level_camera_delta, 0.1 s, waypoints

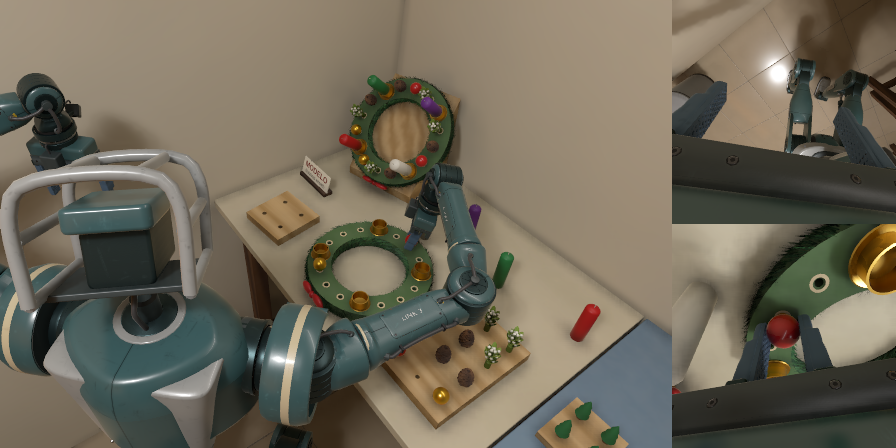R 203 862 865, -24 97 5, -26 -1 -97, 30. L -488 632 756, 0 100 0, 98 0 -19, 110. Base. Camera 1716, 1 68 73, 100 -2 0

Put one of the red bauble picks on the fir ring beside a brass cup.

R500501500500500500511 L500499500 B500500500
